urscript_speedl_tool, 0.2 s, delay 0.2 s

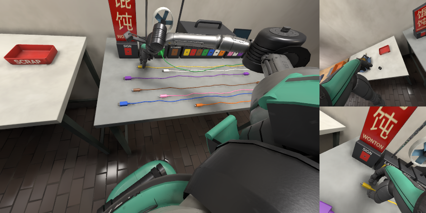R -47 359 513, -16 99 2, -18 -5 98, 19, tips 15 30 124, 23 63 125, 6 64 125, -10 40 66, -22 39 60. L -395 -54 43, 0 100 0, 56 0 -83, 96, tips 15 12 123, 21 -106 124, 4 -106 125, -13 -107 122, -28 -104 102. Base. Head -34 46. Camera 386, 10 82 56, 99 -12 0

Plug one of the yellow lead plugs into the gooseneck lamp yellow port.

speedl(in_tool([0.000, -0.002, 0.014, 0.00, 0.00, -0.01]), a=5) # right
rq_move(206) # right
set_thumb([0.000, 0.000, 0.000]) # right
set_index([0.000, 0.000, 0.000]) # right
set_middle([0.000, 0.000, 0.000]) # right
set_ring([0.000, 0.000, 0.000]) # right
set_little([0.000, 0.000, 0.000]) # right
speedl(in_tool([0.000, 0.000, 0.000, 0.00, 0.00, 0.00]), a=5) # left
rq_move(0) # left
set_thumb([0.000, 0.000, 0.000]) # left
set_index([0.000, 0.000, 0.000]) # left
set_middle([0.000, 0.000, 0.000]) # left
set_ring([0.000, 0.000, 0.000]) # left
set_little([0.000, 0.000, 0.000]) # left
set_base([0.000, 0.000, 0.00])
set_head([0.00, 0.00])
